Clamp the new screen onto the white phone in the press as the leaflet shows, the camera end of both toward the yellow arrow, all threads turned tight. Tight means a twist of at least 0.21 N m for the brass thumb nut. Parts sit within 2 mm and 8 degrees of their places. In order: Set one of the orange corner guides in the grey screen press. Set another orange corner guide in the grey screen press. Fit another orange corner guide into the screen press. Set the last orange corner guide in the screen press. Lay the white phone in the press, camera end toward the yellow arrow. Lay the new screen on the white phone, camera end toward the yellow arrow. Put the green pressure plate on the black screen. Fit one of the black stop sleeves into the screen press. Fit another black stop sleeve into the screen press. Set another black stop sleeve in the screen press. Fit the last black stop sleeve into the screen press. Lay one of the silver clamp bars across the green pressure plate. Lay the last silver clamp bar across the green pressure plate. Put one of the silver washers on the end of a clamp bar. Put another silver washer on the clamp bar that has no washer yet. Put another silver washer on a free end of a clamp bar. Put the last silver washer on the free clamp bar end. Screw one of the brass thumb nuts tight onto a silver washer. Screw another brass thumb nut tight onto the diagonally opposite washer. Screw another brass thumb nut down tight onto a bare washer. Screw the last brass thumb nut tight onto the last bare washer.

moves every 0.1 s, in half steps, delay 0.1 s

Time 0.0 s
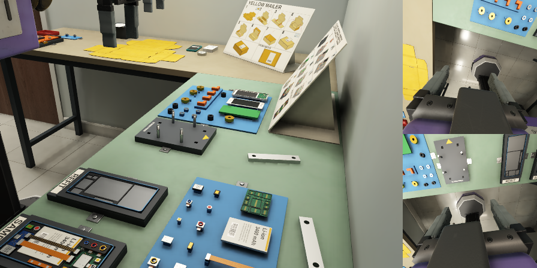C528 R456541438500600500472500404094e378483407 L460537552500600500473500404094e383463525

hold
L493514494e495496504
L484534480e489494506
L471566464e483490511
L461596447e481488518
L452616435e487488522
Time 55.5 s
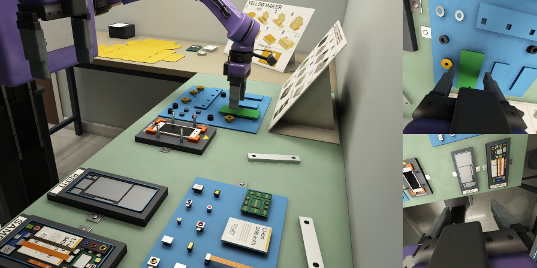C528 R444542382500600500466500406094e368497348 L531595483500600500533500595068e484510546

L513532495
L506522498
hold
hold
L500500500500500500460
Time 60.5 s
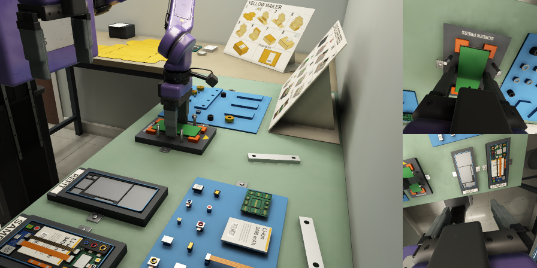C528 R444542382500600500466500406094e368497348 L487599444500600500533500595068e483502517

L502454506500496500460e496480517
L513438517500482500500
L528440534500464500500
L553458561500436500500
L572478584501412502500
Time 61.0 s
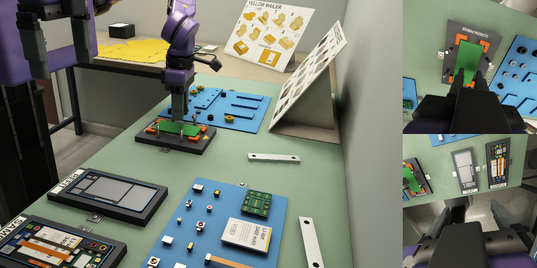C528 R444542382500600500466500406094e368497348 L490589447501600500520500598028e481498521

L587492600501396502500e491476567
L589500605501390502500e491482566
L581510596500400500500e492490552
L566522580502418499500e496498536
L545536551502446499500
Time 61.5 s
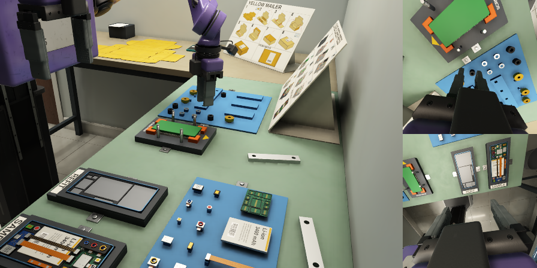C528 R445542382500600500466500406094e368497348 L507588467500600500450500587028e479493534

L524544529502470499500
L509536514
hold
hold
L500500500500500500500
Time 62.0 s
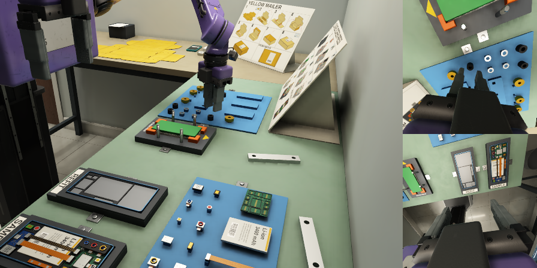C528 R445542382500600500466500406094e368497348 L512595473500600500435500576028e480495536

hold
hold
L500514500
L500528500
L500536500
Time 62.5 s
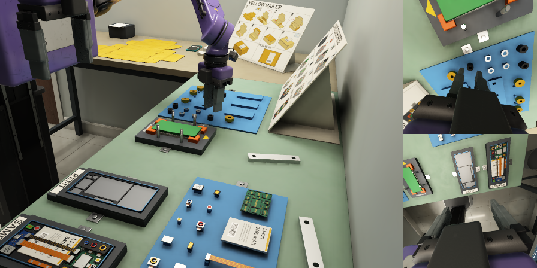C528 R444542382500600500466500406094e368497348 L512596473500600500434500576028e480495536

L500534500
L500522500
hold
hold
L500500500499500498472
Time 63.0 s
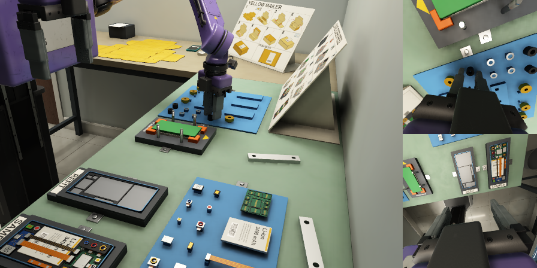C528 R445542382500600500466500406094e368497348 L512601473500600500435499576028e482498534

hold
hold
hold
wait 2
L500472500
L499446498500496500500
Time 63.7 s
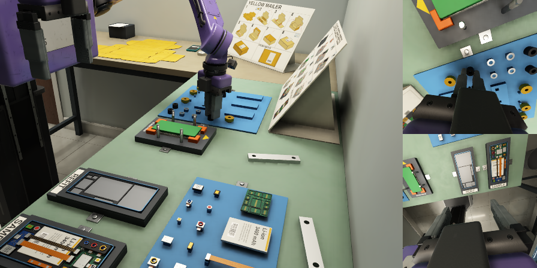C528 R444542382500600500466500406094e368497348 L512601473500600500435500576017e482497534

L489424483500486500500
L473424463501470502500e477456485
L453444432501446502500e476456449
L438468410501428502500e473460418
L441488411500430500500e474468414
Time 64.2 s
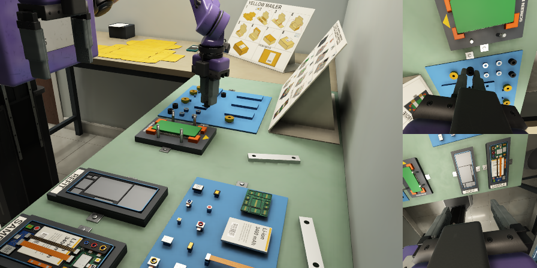C528 R444541382500600500466500406094e369497348 L507588466500600500420500560017e478490532

L454496430500444500500
L472498459498466501500
hold
hold
hold
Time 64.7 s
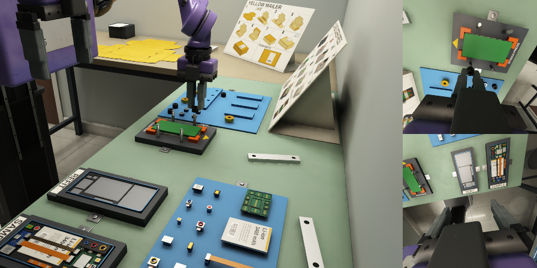C528 R444542382500600500466500406094e368497348 L499587454500600500405500533017e474485519

hold
hold
L501504502
L499510503
L499516503
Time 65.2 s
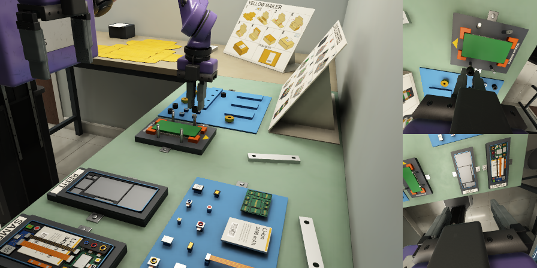C528 R444542382500600500466500406094e368497348 L499587454500600500405500533017e474485519

L498518501
L500514500
hold
hold
hold
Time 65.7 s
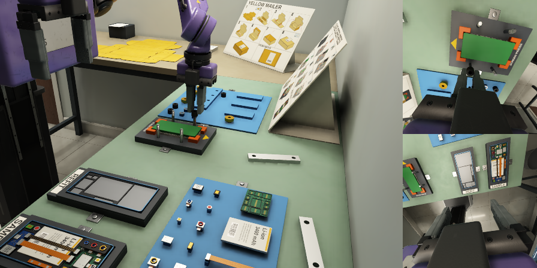C528 R444542382500600500466500406094e368497348 L499590454500600500406500533017e475486518

L500520500
L500538500
L500548500
L501544502
L500530500
hold
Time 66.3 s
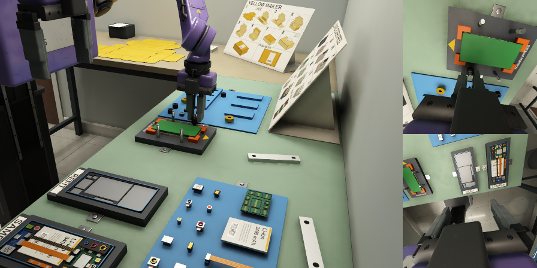C528 R444542382500600500466500406094e368497348 L499597454499600500405499533017e476490516

hold
hold
hold
L500500500502500499511
hold
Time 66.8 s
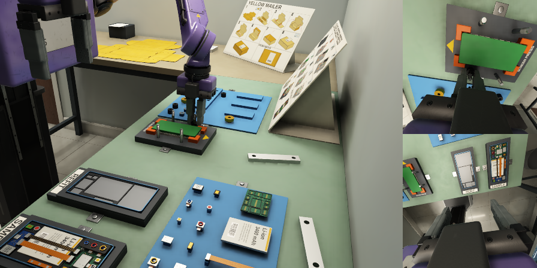C528 R444542382500600500466500406094e368497348 L499598454500600500406500533017e476490515

hold
hold
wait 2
L499476503
L496452506
L479438525
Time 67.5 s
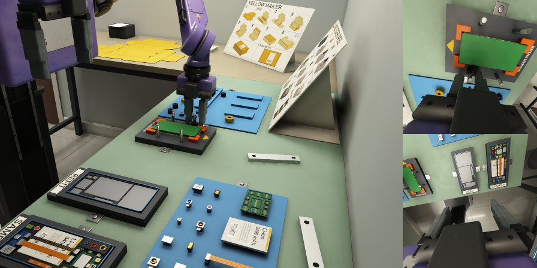C528 R445542382500600500466500406094e368497348 L499598454500600501406500533028e476490515

L460440547e475448559
L435460578
L420480599
L414504605
L419520597
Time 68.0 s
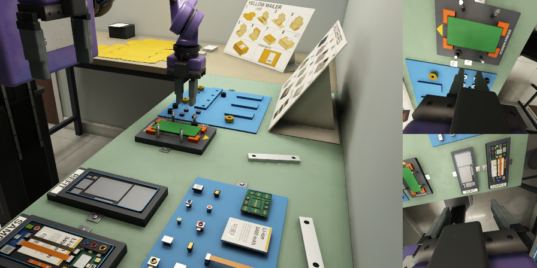C528 R444542382500600500466500406094e368497348 L490588465501600500405500533028e470479527

L441538569
L466546541
L486538518
hold
hold
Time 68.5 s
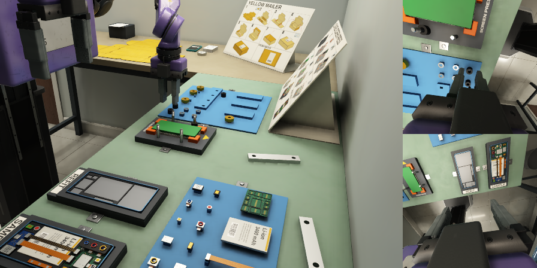C528 R444542382500600500466500406094e368497348 L479594479500600500405500533028e467475532

hold
hold
hold
L503516501e510510498
L503530501
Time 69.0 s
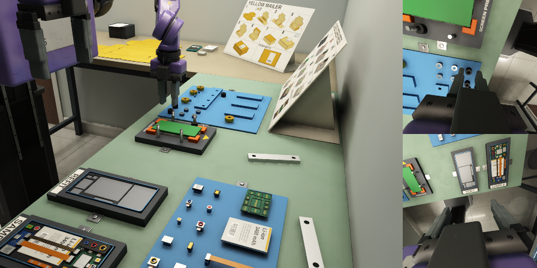C528 R444542382500600500466500406094e368497348 L479595479500600501405500533028e467475531

L503536501
L501532502
L500522500
hold
hold
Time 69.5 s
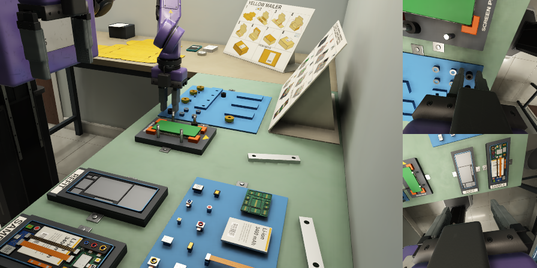C528 R445542382500600500466500406094e368497348 L479601479500600501406500533028e470479528

L501500502498500501472
hold
hold
hold
hold
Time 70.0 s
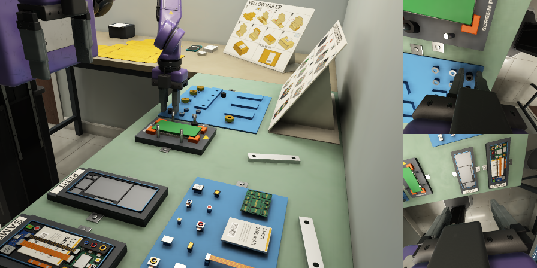C528 R444542382500600500466500406094e368497348 L479601479500600500406500533028e470479529

hold
hold
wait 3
L500476500
L499452496
L498428484
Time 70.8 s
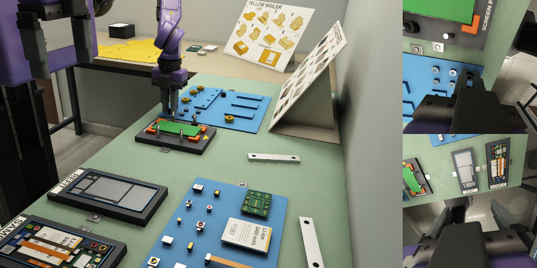C528 R445542382500600500466500406094e368497348 L479601479500600500406500533016e470479529

L495424465
L494440427502500499500
L491464392e500502432
L488486366e508518403
L485496354
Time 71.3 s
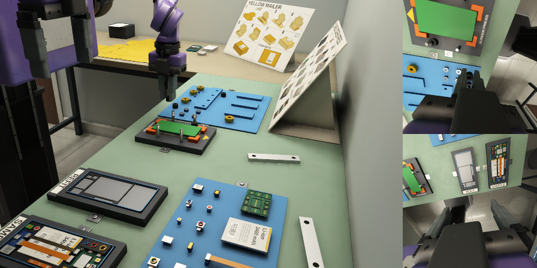C528 R444541382500600500466500406094e369497348 L479588469500600501405500533016e466474528

L483498353
L484498361
L487500385
L491500414
L496500450
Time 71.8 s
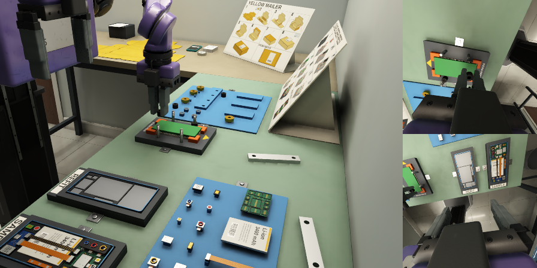C528 R444542382500600500466500406094e368497348 L476587440500600501406500533016e466481505

L500500477
hold
hold
hold
hold
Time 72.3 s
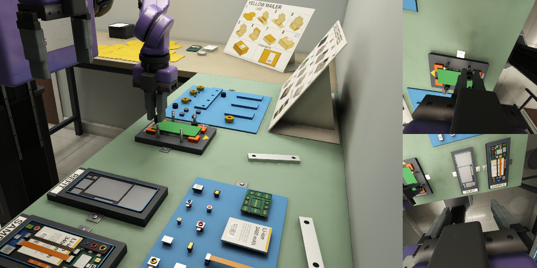C528 R444542382500600500466500406094e368497348 L475587434500600500405500533016e465483501

L500504500
L501510502
L501516502
L500518500498500501500
L500514500
hold
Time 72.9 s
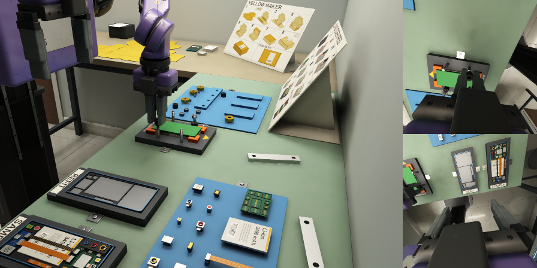C528 R444542382500600500466500406094e368497348 L475590434500600500405500533016e466484500

hold
hold
L498520501
L500538500
L500548500e511526483
L500544500e509524484
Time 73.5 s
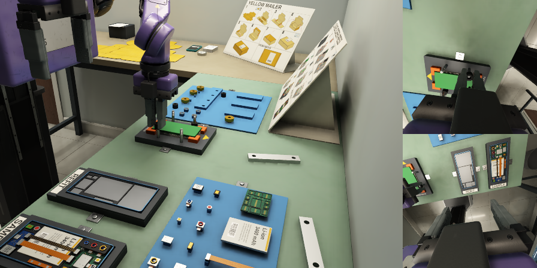C528 R444542382500600500466500406094e368497348 L475593434500600500405500533016e466486499

L500532500e507518489
Le502508495
hold
hold
hold
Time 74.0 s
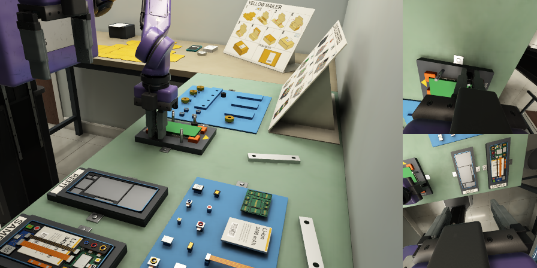C528 R444542382500600500466500406094e368497348 L475599434500600500405500533016e468489497

hold
L500500500500500500512
hold
hold
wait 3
L501476502
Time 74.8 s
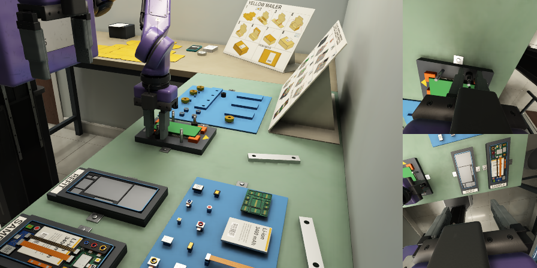C528 R444542382500600500466500406094e368497348 L475599434500600500405500533028e468489497

L500454506
L504438528
L507438557
L512458598
L516478627e503456604
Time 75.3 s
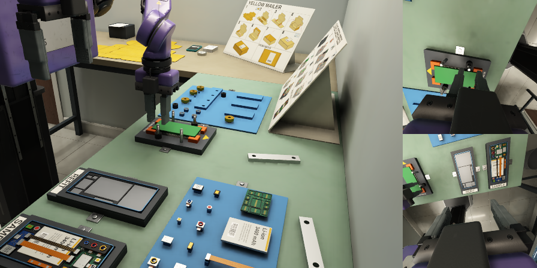C528 R444542382500600500466500406094e368497348 L476589439500600499405500533028e467483503

L517494646e505464614
L519498651e500472620
L518500654e493478622
L517502652e487484623
L514512640e486494610
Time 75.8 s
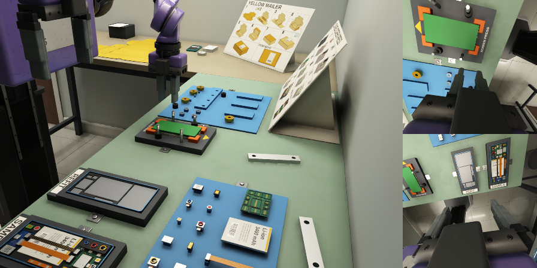C528 R445542382500600500466500406094e368497348 L480587470500600499405500533028e466475527

L513524624e489502590
L509538586e499510549
L505546552e511514513
L502536523e512512493
L501520508e508506493
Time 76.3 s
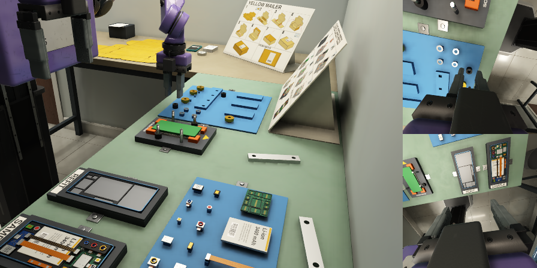C528 R444541382500600500466500406094e368497348 L482594490500600499405500533028e465475544

Le502502495
hold
hold
hold
L502516499
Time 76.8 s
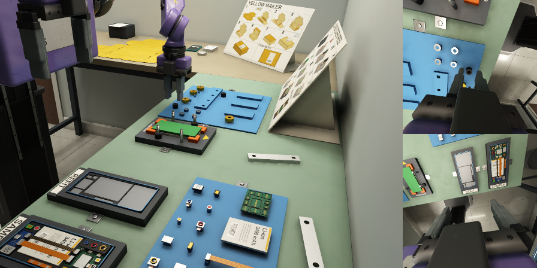C528 R444541382500600500466500406094e368497348 L482595490500600500405500533028e466476543

L502528499
L501536502
L501532502
L500522500
hold
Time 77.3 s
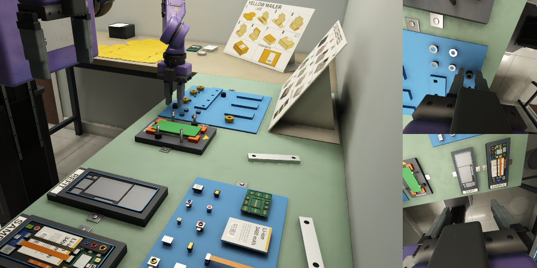C528 R445542382500600500466500406094e368497348 L482601490500600500405500533028e469478539

hold
L500500500500500500472
hold
hold
hold
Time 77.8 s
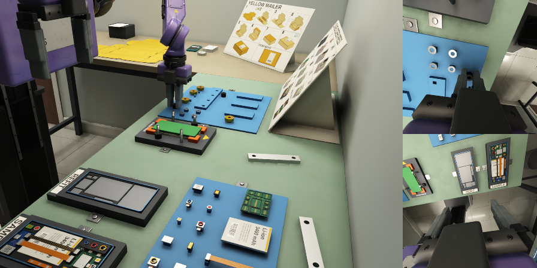C528 R444542382500600500466500406094e368497348 L482601490500600500405500533017e469479538

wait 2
L500474500
L499448498e476482533
L501426480e471476530
L505424456502500499500e478480508
L511444415e498492462
L516470378
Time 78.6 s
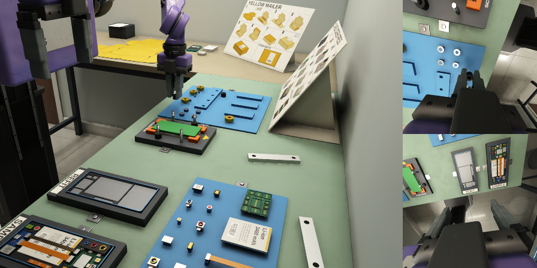C528 R444541382500600500466500406094e369497348 L483591488500600500405500533017e465475542

L519490354
L520496343
L519498341
L517498342
L517500346e511554389
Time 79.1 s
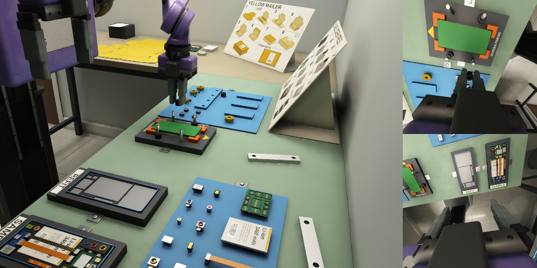C528 R445542382500600500466500406094e368497348 L487587459500600502405499533017e469479521

L517500352
L515502381
L511500415
L506500453
L505500479
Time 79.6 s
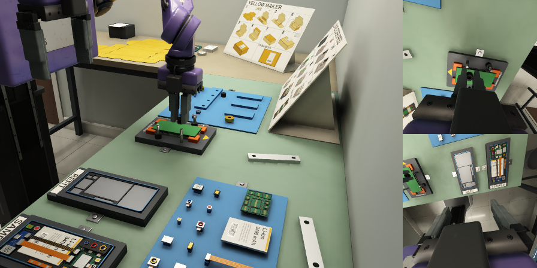C528 R445542382500600500466500406094e368497348 L490587431500600501405499533017e470489500

hold
hold
hold
hold
L501504502
L499508503
